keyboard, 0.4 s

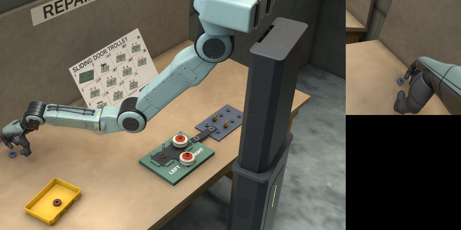R -580 1347 1484, -2 100 2, -85 -3 53, 24, tips 22 26 129, 22 86 130, 8 52 90, -14 49 79. Base. Camera 1390, 1 62 79, 100 -1 0

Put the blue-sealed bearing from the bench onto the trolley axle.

> a22 f20 w27 e3
